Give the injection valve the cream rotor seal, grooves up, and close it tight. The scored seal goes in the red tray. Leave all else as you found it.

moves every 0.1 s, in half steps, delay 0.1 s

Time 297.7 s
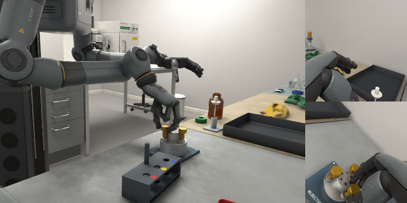C512 R514563442500600499593500464026t517525624i525567625m506568625r486543556e419514395 L542532532546563438411533468096t517513622i529394623m506393625r482393621e414515583

R497498500503388500500i500501500r500499505
R498498501501388502500t499500500r500499505
R500498500503394500500r500499505
R502498496503412500500r500499504
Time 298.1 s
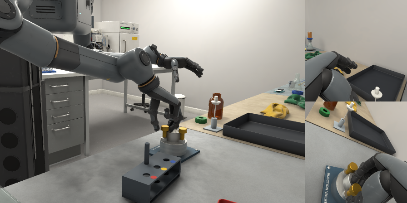C512 R513563443500600499589500546027t517525623i525568625m506569625r487542561e429491372 L542532532546563438411533468096t517513622i529394623m506393625r482393621e414515583

R503496495501430502500r500499504
R503496495501438502500r500499502
R503498495500438500500
R503498495500438500500
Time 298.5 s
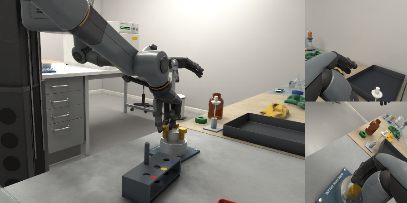C512 R513563442501600499549500587027t517525623i525568625m506569625r487540566e448470366 L542532532546563438411533468096t517513622i529394623m506393625r482393621e413515583

R503498497501438502500
R501498502501436502500
R500496503500418500500
R501496502500398500500
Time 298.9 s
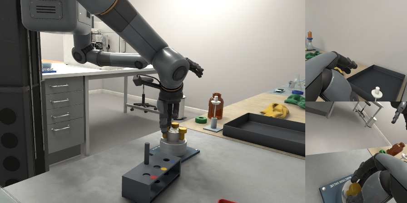C512 R514563442501600500504500600027t516525624i525568625m506569625r487540567e459466369 L542532532546563438411533468096t517513622i529394623m506393625r482393621e413515583

R504498502500390503500e569532549
R504498502500390503500
R504498502498388501500
R503498500498388501500e562516560
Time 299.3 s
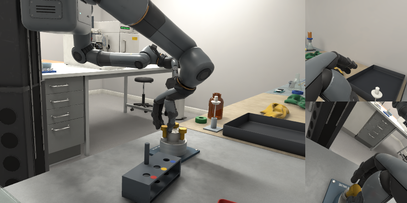C512 R514563442501600501432500573027t516525624i525568625m506569625r487540567e472472378 L542532532546563438411533468096t517513622i529394623m506393625r482393621e413515583

R504498502498390501500
R504498502497390500500
R503500503497388500500e541500547
R503498503499388498500
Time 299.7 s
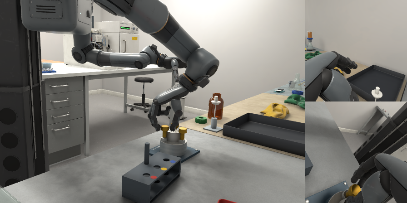C512 R514563442500600502400500499027t516525624i525568625m506569625r487540567e484475390 L542532532546563438411533468096t517513622i529394623m506393625r482393621e413515583

R503498503499390498500
R501498502499398498500
R501498502497436500500
R500500500497476500500
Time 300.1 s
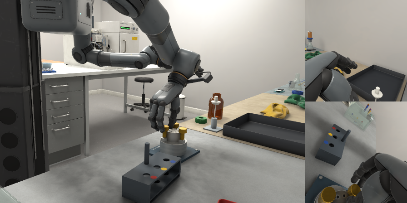C512 R514563442500600502432501427027t516525624i525568625m506569625r487540567e489474396 L542532532546563438411533468096t517513622i529394623m506393625r482393621e414515583

hold
R501500502
Rt500503500i500497500m500496500
R500498500502502499500t500505500i500495500m500494500
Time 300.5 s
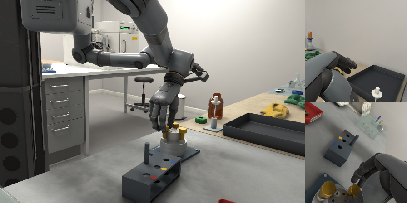C512 R514563442500600500440500420027t516525624i525568625m506569625r487540567e489474397 L542532532546563438411533468096t517513622i529394623m506393625r482393621e414515583

hold
R500500500500502500500t501505499i500497499m500497498
R500500500500510500500t503523492i499489496m500489494r500500498
R500500500500546500500t505537483i499482493m500482491r500500497
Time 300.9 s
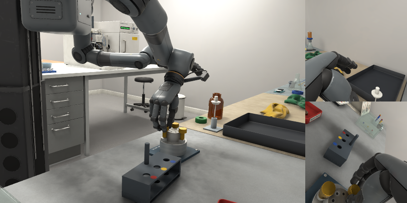C512 R514563442500600501439501420019t517528624i525564625m506564625r487540567e489474397 L542532532546563438411533468096t517513622i529394623m506393625r482393621e414515583

R499500498500582500500t505537482i499482493e491504489
R497500497500602500500t505537483i498481493m500481492r500500497
R497500497500608500500t505535484i499482493m500482492r500500497
R496500498503608500500t504531487i499484495m500483493
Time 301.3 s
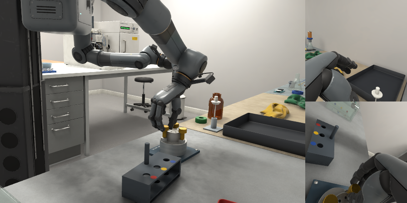C512 R514563442501600500407501462015t516532623i525563624m506564624r487540563e487475394 L542532533546563438411533468096t517513622i529394623m506393625r482393621e414515583

R496500498502608499500t504526490i499488496m500487495r500500497e461494452
R497500500500610500500t503519493i499491497m500491496
R497500500500610500500t502513496i500494498m500493497r500500497
R497500500502610499500t501509498i500496499m500495499r500501497e438482443
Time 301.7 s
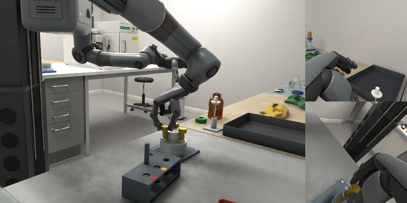C512 R514563442501600500410501543015t516531623i525563624m506563624r487540560e479474384 L542532532546563438411533468096t517513622i529394623m506393625r482393621e414515583

R497500500502610499500t501507498i500497499m500496499
R497502500502608499500t501510497i500495499m500494498
R498502501500606497500t502512497r500501499e443462459
R500502500499590498500t502517495i499492498m500491497r500502499
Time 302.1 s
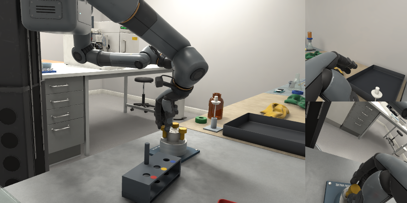C512 R514563442501600500471500596017t516530623i525563624m506564625r487541557e464470373 L542532532546563438411533468096t517513622i529394623m506393625r482393621e414515583

R499502498502572499500t503522492i499489496m500489495
R500502500502562499500e456500483
R500502503502560499500t502520493e440532486
R500500503500562497500i499490497m500489496e424560492
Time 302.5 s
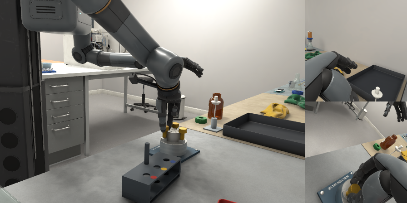C512 R514563442500600500530500595016t517531623i525563624m506563624r486543556e455465367 L542532533546563438411533468096t517513622i529394623m506393625r482393621e414515583

R500500503499564498500t502523492i499489497m500489496
R498500504499570498500
R500502506500586497500t503521493
R501500504500602497500t503519493i499491497m500490496
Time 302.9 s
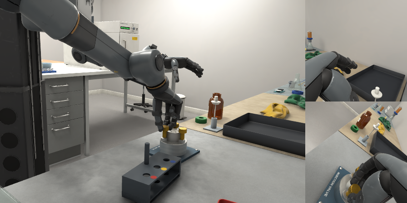C512 R513563442500600500571500570016t516531623i525562624m506564624r486543556e438479367 L542532532546563438411533468096t517513622i529394623m506393625r482393621e414515583

R501500502500610500500t503517495i500494498m500492497
R503500500500612500500t503513496i500495498m500494498
R503500500499612498500t502511497
R503500500497612500500e494590627
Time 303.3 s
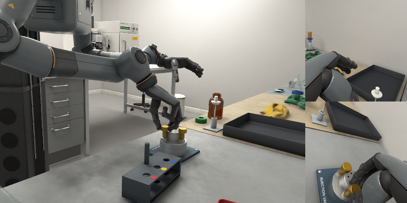C512 R514563442500600501600500498016t516530623i525563624m506564624r486543556e420506385 L542532532546563438411533468096t517513622i529394623m506393625r482393621e414515583

R503500500498610501500t501514496m500493497
R503500500498610501500t502519494i499491497m500491496
R503500500498610501500t502521493m500491496e546540621
R500500500497598500500t502523492i499490497m500490496e554522596
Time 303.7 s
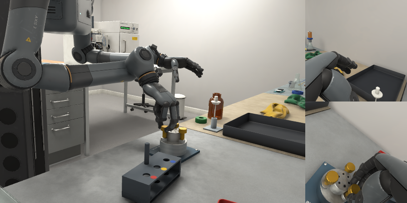C512 R514563442500600500564500423016t517530623i525563624m506563624r486543556e421523414 L542532533546563438411533468096t517513622i529394623m506393625r482393621e413515583

R500500500497558500500i499489497m500489496
hold
Rt503521493
Rt503519494i499491497m500490496
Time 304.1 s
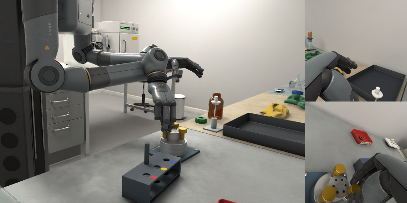C512 R514563442500600499522499403016t516531623i525562624m506563624r486543556e428526427 L542532533546563438411533468096t517513622i529394623m506393625r482393621e414515583

Rt502513496i500494498m500494498
Rt500504499i500498499m500498499
R499500498503488500500t499500500i500501500m500501500
R499500498503450500500t500499500i500501500m500501500
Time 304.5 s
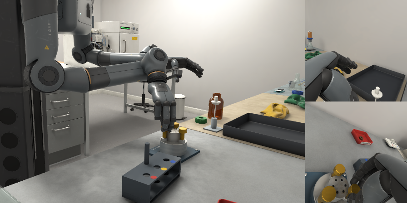C512 R514563442500600499523499403017t517530623i525563624m506564625r486543556e428526427 L542532532546563438411533468096t517513622i529394623m506393625r482393621e414515583

R499500498500414500500t500498500i500502500m500502500e463478399
R497500500499396498500t500498500i500502500m500502500
R497500500500390500500t499498500i500503500m500503500
R498500501500388500500t499498499e483430370
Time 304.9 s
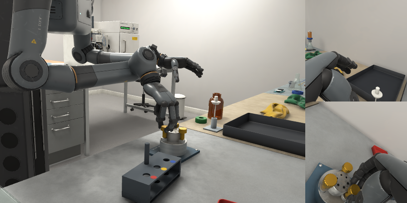C512 R514563442500600499570499429022t517527623i525565624m506566625r486543556e422521409 L542532532546563438411533468096t517513622i529394623m506393625r482393621e414515583

R498500501500388500500
R498500501501388502500t500499500i500501500r500498504
R498498501503388500500i500501500r500497506e546384389
R498498501503386500500t501500501r500498507
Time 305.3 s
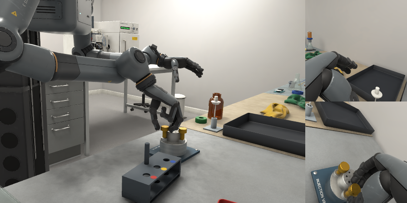C512 R514563442500600498600500504026t516525623i525567624m506568625r486543557e421504383 L542532532546563438411533468096t517513622i529394623m506393625r482393621e414515583

R499498498503392500500r500499506
R502496496503412500500r500500505
R503496495501430502500
R502498496501436502500
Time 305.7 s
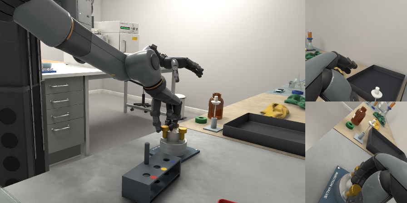C512 R513563443501600499568500573026t517525624i525568624m506568625r487540565e440478367 L542532532546563438411533468096t517513622i529394623m506393625r482393621e413515583

R500498494500438500500
R502498496500440500500
R503498497501438502500
R501498502501434502500
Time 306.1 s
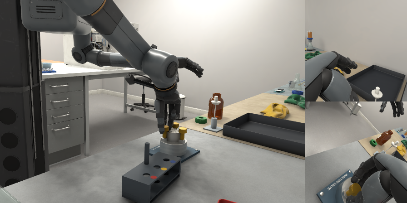C512 R514563442502600499528500596026t517525624i525568624m506568625r487540566e456464368 L542532532546563438411533468096t517513622i529394623m506393625r482393621e413515583

R501498502501418502500
R501498502498400501500
R501496502498390501500
R504498502500388503500
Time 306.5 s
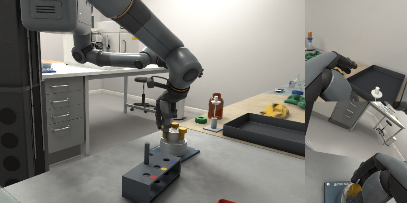C512 R513563442502600500468501595026t517525624i525568624m506568625r487540566e466469373 L542532532546563438411533468096t517513622i529394623m506393625r482393621e414515583

R504498502500388503500e568524560
R503498500498390501500
R503498500497390500500
R501500502499388498500e549504553
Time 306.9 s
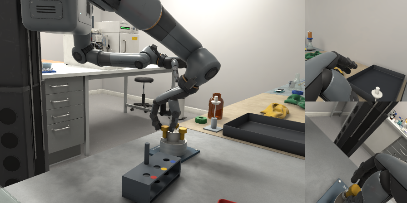C512 R514563442501600501408500539026t517525624i525568624m506568625r487540566e479474385 L542532532546563438411533468096t517513622i529394623m506393625r482393621e413515583

R503500503499388498500
R504498502497390500500
R503498503497390500500
R501500502499396498500e520490523
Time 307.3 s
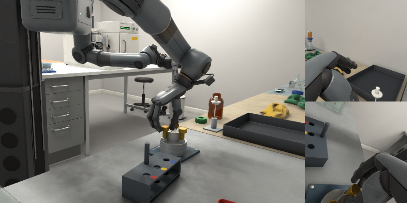C512 R514563442500600502409501458026t517525624i525568624m506568625r487540566e487475394 L542532532546563438411533468096t517513622i529394623m506393625r482393621e413515583

R500500503499434498500
hold
R500500500500496500500
hold
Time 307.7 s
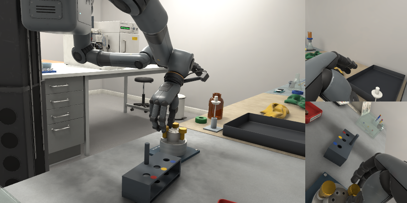C512 R514563443500600501440501420026t517525624i525568624m506568625r487540566e490473397 L542532532546563438411533468096t517513622i529394623m506393625r482393621e414515583

hold
R500498500500502500500t500503500i500498500m500497500
R500498500500504500500t500505500i500496500m500495500
R500500500t500505500
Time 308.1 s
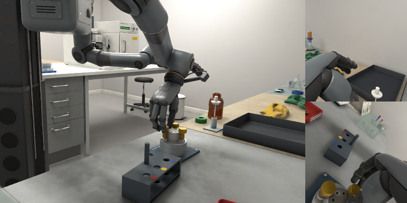C512 R514563443500600501440501420024t517526624i525567624m506567625r487540566e490473397 L542532532546563438411533468096t517513622i529394623m506393625r482393621e414515583

R500502500500510500500t500505499m500497499
R499502498500544500500t502522492i499491497m500490495r500500498
R499500498500582500500t504535484i499484494m500483492r500500497
R499500496500602500500t505535484i499484494m500484492
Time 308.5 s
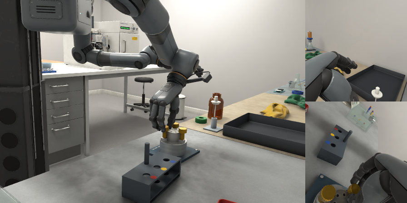C512 R514563443501600501423501437016t516530623i525564624m506564624r487540566e489474397 L542532533546563438411533468096t517513622i529394623m506393625r482393621e413515583

R497500497500608500500t506535484i499482494m500482492r500500497e475502468
R496498498500610500500t506533485i499483494r500500497
R496498498500610500500t505530487i499485495m500484493
R496500498502610499500t504525490i499489496m500488495r500500497e453488446
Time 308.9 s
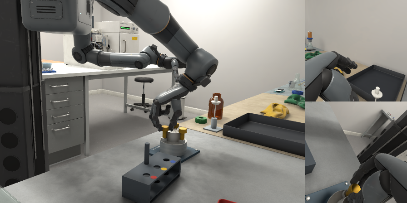C512 R514563442501600500401501513015t516531623i525563624m506563624r487541562e484475390 L542532532546563438411533468096t517513622i529394623m506393625r482393621e413515583

R496500498502610499500t504518494i499492498m500491497
R497500500503610500500t503513496i500495499m500494498r500501497
R497500500503610500500t503510497i500496499m500495498
R496500501500610500500t502508498i500497499m500496499r500501498e434466448
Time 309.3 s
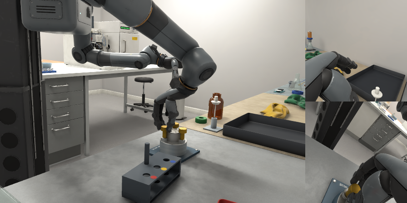C512 R514563442501600500442500582016t517531623i525564624m506564624r487541559e472472378 L542532532546563438411533468096t517513622i529394623m506393625r482393621e414515583

R497500500499608498500r500501498
R497500500502592499500t502513496i499494498m500493497r500501499
R497500500502574499500t503520494i499490497m500489496
R498502501502564499500t503523492i499488496m500488495e459498483
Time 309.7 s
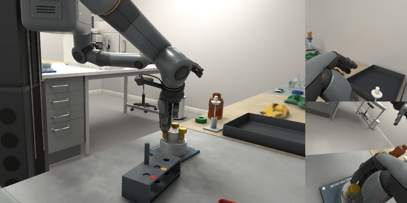C512 R514563442501600499513500599017t517531623i525564624m506564624r486542557e460466369 L542532532546563438411533468096t517513622i529394623m506393625r482393621e414515583

R498500504502562499500t503525490i499487495m500487494e439530484
R498500504502562499500t503525491i499487496m500488495e423558490
R498500504502564499500t503524491i499488496
R498500504500568497500
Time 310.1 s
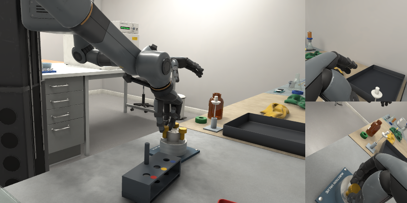C512 R514563442500600500556500583016t516531623i525563624m506563624r486542557e448471366 L542532532546563438411533468096t517513622i529394623m506393625r482393621e414515583

R500500506499586498500t504523492i499490497
R501500504499604498500t504520493i499491497m500490496
R503498503500610497500t504519494i499492498m500491497
R503498503499612498500t503517495i499493498m500492497
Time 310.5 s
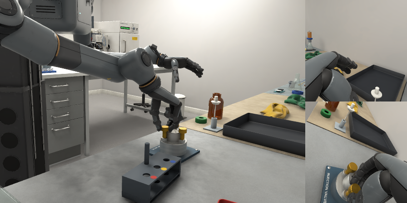C512 R513563442500600500596500529016t517531623i525563624m506563624r486542557e427493373 L542532532546563438411533468096t517513622i529394623m506393625r482393621e414515583

R503500503499612498500t502516495e464606621
R504500502499612498500t502514496i499493498m500493497
R503498500499612498500t502513496i500494498e515574630
R503498500497610500500m500494498
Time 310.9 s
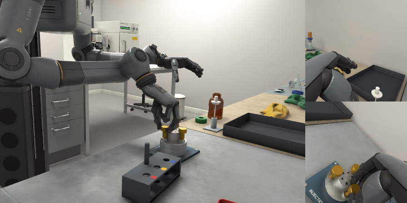C512 R514563442500600501585500447016t517530623i525564624m506563624r486542557e418516399 L542532532546563438411533468096t517513622i529394623m506393625r482393621e414515583

R504498499498610501500t502514496e548540623
R503498500498600501500t502517495i499493498m500492497e554524602
R501498502497560500500t502521493i499491497m500491496
Rm500490496
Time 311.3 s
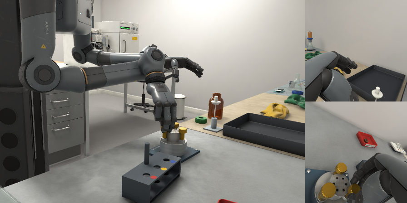C512 R514564442500600500526500404016t517531623i525564624m506564624r486542557e427525424 L542532533546563438411533468096t517513622i529394623m506393625r482393621e413515583

R500498500500504500500
Rt502513496i500494498m500493497r500501499
Rt502509497i500496499m500495498
R500498500500498500500t500503500i500499500m500499500r500499500
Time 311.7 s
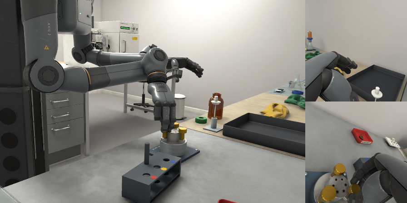C512 R514564442500600500522500403016t516531623i525564624m506564624r486543556e428526427 L542532532546563438411533468096t517513622i529394623m506393625r482393621e413515583

R500498500500496500500t500499500i500501500m500501500r500499501
R500498500500492500500t500499500i500501500m500501500
R500500500500480500500t500499500i500502500m500502500
R500500500500442500500t500498500i500502500m500502500
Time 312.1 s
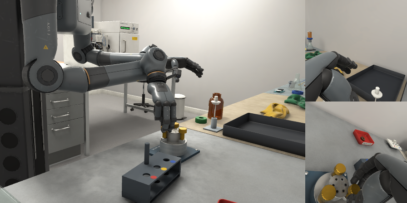C512 R514563442500600500527500404020t516528623i525565624m506565625r487542557e428526426 L542532532546563438411533468096t517513622i529394623m506393625r482393621e414515583

R499500498500408500500i500502500m500502500e464472391
R496500498500392500500i500500499
R496500498500390500500t500499500i500499500m500501500r500500501
R497500500502390499500i500499500e487424371
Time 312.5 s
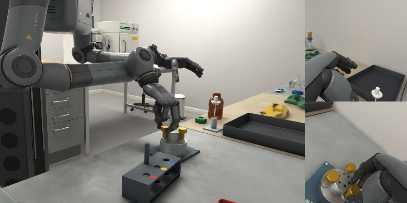C512 R514563442500600499582500442024t516527624i525566624m506567625r487542557e421520406 L542532532546563438411533468096t517513622i529394623m506393625r482393621e414515583

R498500501502388499500t500499500i500501501r500499502
R498500501501388502500m500501500r500499505
R497498500501390502500i500502500r500498506e557382398
R498498501503390500500r500499506
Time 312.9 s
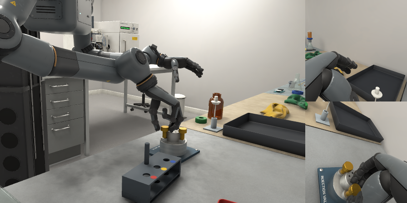C512 R513563442500600499597500522025t516526624i525567625m506568625r487541561e422502380 L542532532546563438411533468096t517513622i529394623m506393625r482393621e414515583

R499500498503396500500i500501500r500499504
R503498495501414502500r500500503
R505498493501432502500
R503498495501438502500
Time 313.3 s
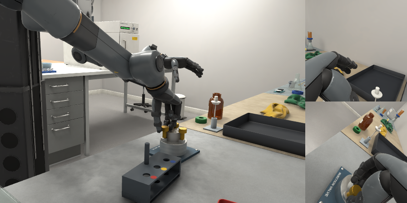C512 R513563443501600499559500581026t516526624i525568625m506569625r487540566e442476367 L542532532546563438411533468096t517513622i529394623m506393625r482393621e413515583

R500498494500440500500
R502498496500438500500
R502498499500436503500
R501498502500430503500
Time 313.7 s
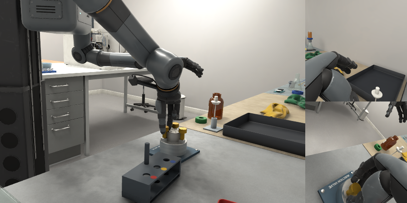C512 R514563442502600499517500599026t516526624i525568625m506569625r487540567e457464368 L542532532546563438411533468096t517513622i529394623m506393625r482393621e413515583

R501498502501414502500
R501498502501398502500
R503498503501390502500
R504498502498388501500
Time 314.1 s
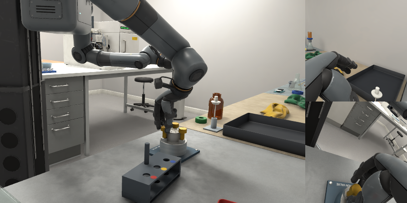C512 R513563441502600501452500587026t516526624i525568625m506569625r487540567e467469374 L542532532546563438411533468096t517513622i529394623m506393625r482393621e413515583

R504498502498388501500e568518560
R503498503498388501500
R503498503497388500500
R501498502497390500500
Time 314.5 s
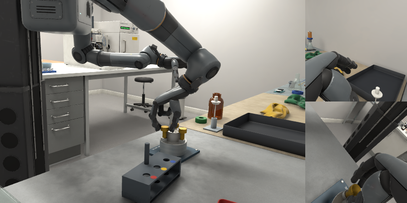C512 R514563442501600502403501522026t516526624i525568625m506569625r487540567e480474386 L542532532546563438411533468096t517513622i529394623m506393625r482393621e413515583

R503498500497390500500e539496545
R503498503497388500500
R503498503497388500500
R501498504497396500500
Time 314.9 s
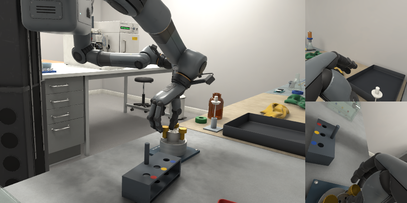C512 R514563442501600501418501443026t516526624i525568625m506569625r487540567e488474395 L542532532546563438411533468096t517513622i529394623m506393625r482393621e413515583

R500498503498436501500
R500500500500478500500
hold
R500500500
